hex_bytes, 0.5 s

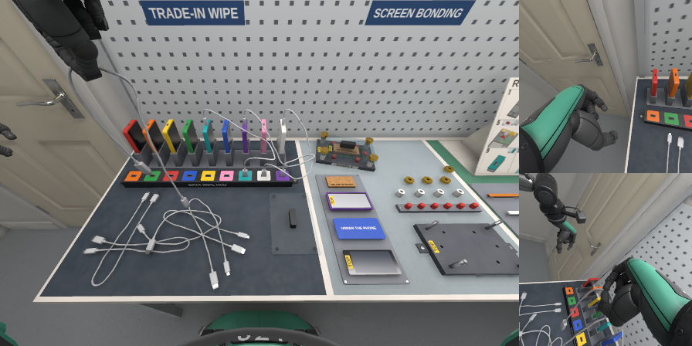R -223 92 255, -25 95 20, -73 -32 60, 0, tips 18 38 106, 19 52 108, 6 45 64, -10 42 58, -22 41 52. L -498 234 292, 23 96 16, 57 0 -82, 26, tips 15 -18 124, 15 -75 125, 6 -43 74, -10 -40 66, -21 -39 59. Base. Head 0 43. Camera 488, 0 74 67, 100 0 0

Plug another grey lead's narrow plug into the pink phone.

7E682C7907F080080FFFF800800800800800800800800800800800800800800800800800800800800800BA3800800800800800800800800800800800800800800800800800800800800
